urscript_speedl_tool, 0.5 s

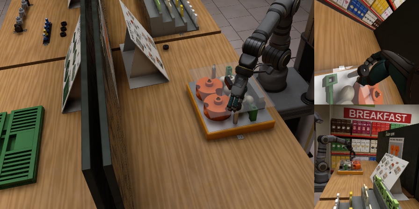R 232 811 865, 1 100 2, -64 3 -77, 39, tips 12 13 104, 17 65 105, 4 65 105. Base. Camera 949, -5 67 74, 100 8 0

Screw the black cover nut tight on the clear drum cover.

speedl(in_tool([-0.002, 0.002, -0.002, 0.00, -0.01, -0.89]), a=5)
rq_move(129)
set_thumb([0.000, 0.000, 0.000])
set_index([0.000, 0.000, 0.000])
set_middle([0.000, 0.000, 0.000])
set_base([0.000, 0.000, 0.000])
